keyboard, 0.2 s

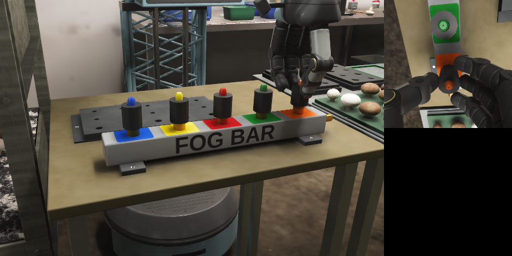R 203 181 651, 0 100 -1, -21 1 98, 26, tips 0 -24 175, 30 16 175, 0 26 178, -30 16 175. Camera 293, 0 39 92, 100 0 0

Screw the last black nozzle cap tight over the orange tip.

> a1 f1 w1 e20 x15
